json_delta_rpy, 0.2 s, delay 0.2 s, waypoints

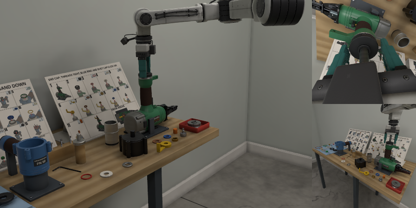R 906 91 258, -1 0 -100, -69 72 1, 67. Camera -342 912 555, 79 -55 -28, -58 -81 -3

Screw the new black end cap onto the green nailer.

{"arm": {"position": {"x": 0.2, "y": 0.0, "z": 0.6}, "rotation": {"roll": 0.1, "pitch": 0.0, "yaw": -0.2}, "grip": 0.29}}
